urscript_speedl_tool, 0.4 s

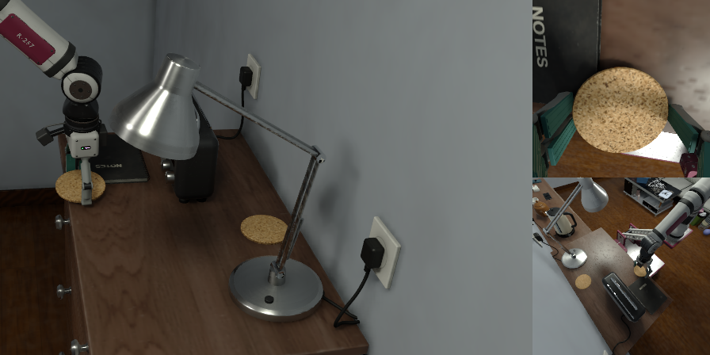R -283 783 1263, -3 99 12, 38 12 -92, 98. Camera 806, 6 49 87, 99 -13 0

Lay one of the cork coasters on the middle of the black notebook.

speedl(in_tool([0.000, -0.006, -0.050, 0.00, -0.01, 0.00]), a=5)
rq_move(59)
